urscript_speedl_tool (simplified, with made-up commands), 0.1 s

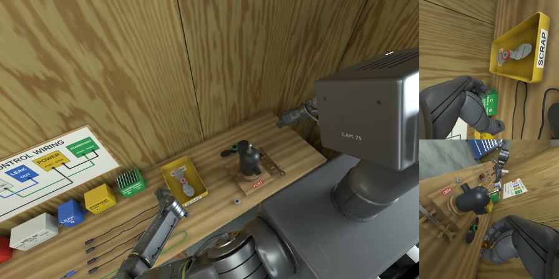R 282 749 676, -21 90 39, -94 -7 -33, 11, tips 13 27 104, 20 51 104, 5 51 104, -8 36 47, -19 35 43. L -299 838 348, -58 81 -4, 7 0 -100, 56, tips 13 -5 104, 18 -74 106, 3 -74 106, -11 -74 102, -22 -72 92. Base. Camera 976, -8 77 63, 99 10 0

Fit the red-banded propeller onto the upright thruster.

right: speedl(in_tool([0.000, 0.000, 0.000, 0.00, 0.00, 0.00]), a=5)
right: rq_move(255)
right: set_thumb([0.000, 0.000, 0.000])
right: set_index([0.000, 0.000, 0.000])
right: set_middle([0.000, 0.000, 0.000])
right: set_ring([0.000, 0.000, 0.000])
right: set_little([0.000, 0.000, 0.000])
left: speedl(in_tool([-0.030, 0.130, 0.101, -0.42, 0.01, -0.59]), a=5)
left: rq_move(77)
left: set_thumb([0.000, 0.000, 0.000])
left: set_index([0.000, 0.000, 0.000])
left: set_middle([0.000, 0.000, 0.000])
left: set_ring([0.000, 0.000, 0.000])
left: set_little([0.000, 0.000, 0.000])
set_base([0.000, 0.000, 0.00])
